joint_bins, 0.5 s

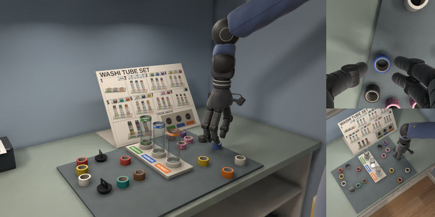R joints 96 37 -128 90 -56 4 33, 806 -310 57, 0 0 -100, -34 94 0, 40, tips 0 -32 176, 15 31 178, -15 31 178. Torso joints 840. Base. Camera 80 304 442, 84 -45 -29, -47 -88 1

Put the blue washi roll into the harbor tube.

118 129 136 123 126 123 123 51 128 131 128 128 124 128 128 124 128 130 128 128 128
